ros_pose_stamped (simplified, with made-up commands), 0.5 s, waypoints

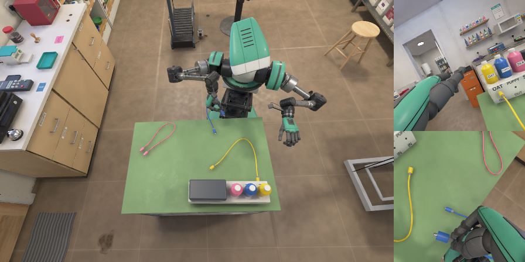R 465 -91 175, -6 66 -75, 39 -68 -62, 2, tips 15 33 126, 24 49 125, 7 52 126, -10 42 60, -22 41 54. L 585 287 170, 63 -2 -78, -74 -33 -59, 0, tips 64 -96 80, 23 -80 104, 4 -84 111, -13 -79 105, -32 -69 91. Base. Camera 1079 2 1120, -41 -17 -89, -28 96 -6
right_pose: {position: {x: 0.4653, y: -0.0911, z: 0.1745}, orientation: {x: -0.915, y: -0.197, z: -0.044, w: 0.349}}
right_gripper: {position: 0.0020}
right_thumb: {thumb_x: 0.0148, thumb_y: 0.0332, thumb_z: 0.1259}
right_index: {index_x: 0.0237, index_y: 0.0486, index_z: 0.1251}
right_middle: {middle_x: 0.0068, middle_y: 0.0519, middle_z: 0.1262}
right_ring: {ring_x: -0.0101, ring_y: 0.0418, ring_z: 0.0601}
right_little: {little_x: -0.0218, little_y: 0.0407, little_z: 0.0543}
left_pose: {position: {x: 0.5854, y: 0.2868, z: 0.1698}, orientation: {x: -0.767, y: 0.549, z: -0.277, w: 0.185}}
left_gripper: {position: 0.0000}
left_thumb: {thumb_x: 0.0645, thumb_y: -0.0956, thumb_z: 0.0800}
left_index: {index_x: 0.0234, index_y: -0.0802, index_z: 0.1044}
left_middle: {middle_x: 0.0045, middle_y: -0.0844, middle_z: 0.1113}
left_ring: {ring_x: -0.0135, ring_y: -0.0786, ring_z: 0.1054}
left_little: {little_x: -0.0317, little_y: -0.0686, little_z: 0.0911}
base: {forward: 0.0000, left: 0.0000, turn_left: 0.000}

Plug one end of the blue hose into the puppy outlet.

right_pose: {position: {x: 0.4655, y: -0.0913, z: 0.1745}, orientation: {x: -0.915, y: -0.196, z: -0.043, w: 0.349}}
right_gripper: {position: 0.0000}
right_thumb: {thumb_x: 0.0159, thumb_y: 0.0473, thumb_z: 0.1220}
right_index: {index_x: 0.0225, index_y: 0.0461, index_z: 0.1246}
right_middle: {middle_x: 0.0063, middle_y: 0.0462, middle_z: 0.1239}
right_ring: {ring_x: -0.0103, ring_y: 0.0418, ring_z: 0.0595}
right_little: {little_x: -0.0215, little_y: 0.0408, little_z: 0.0543}
left_pose: {position: {x: 0.5855, y: 0.2871, z: 0.1693}, orientation: {x: -0.766, y: 0.549, z: -0.277, w: 0.186}}
left_thumb: {thumb_x: 0.0647, thumb_y: -0.0955, thumb_z: 0.0800}
left_middle: {middle_x: 0.0045, middle_y: -0.0848, middle_z: 0.1119}
left_little: {little_x: -0.0316, little_y: -0.0688, little_z: 0.0911}
base: {forward: 0.0158, left: 0.0043, turn_left: 0.039}
